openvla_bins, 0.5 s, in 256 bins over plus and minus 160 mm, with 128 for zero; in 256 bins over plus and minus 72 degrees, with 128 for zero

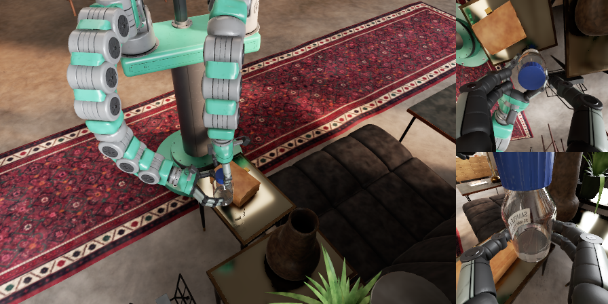R -24 132 1059, 94 33 13, -17 74 -65, 61, tips 0 -41 145, 12 37 146, -12 38 146. L -16 61 977, 0 66 76, 28 72 -63, 63, tips 0 40 146, 12 -40 147, -12 -40 147. Camera 1511, 0 -66 -75

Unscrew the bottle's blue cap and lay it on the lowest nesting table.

128 128 128 128 128 128 94 128 128 128 128 128 128 128 128 128 129 134 136 128 128 128 51 128 117 128 128 138 128 128 138 128
